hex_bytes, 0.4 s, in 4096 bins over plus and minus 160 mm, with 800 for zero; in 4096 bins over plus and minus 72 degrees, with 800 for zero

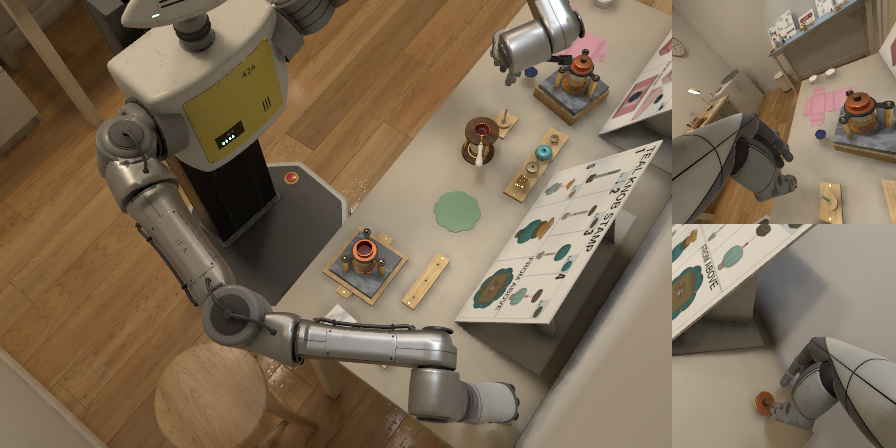R 176 1237 228, 0 100 0, 100 0 5, 14, tips 15 29 134, 16 72 135, 7 47 80, -11 44 71. L 280 1140 907, 0 100 0, -3 0 -100, 18, tips 16 -33 135, 25 -68 135, 7 -68 135, -11 -43 72. Base. Camera 1301, -7 89 44, 100 8 0

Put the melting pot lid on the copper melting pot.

8057FF85B800800800DC5800800800800800800800800800800800800800800800800800800D28800800800800800800800800800800800800800800800
